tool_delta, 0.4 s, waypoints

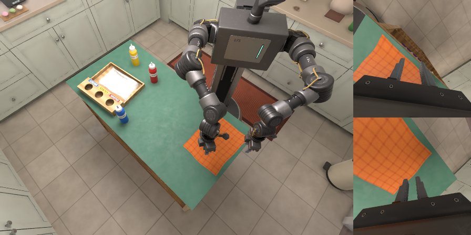R 161 973 312, 4 98 -21, 21 -21 -95, 19. L 393 1003 342, -6 100 -8, -18 -9 -98, 39. Base. Camera 1093, 1 89 46, 100 -1 0

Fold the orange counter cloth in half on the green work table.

R502500500500500499500 L501500499499500499500 B499500413
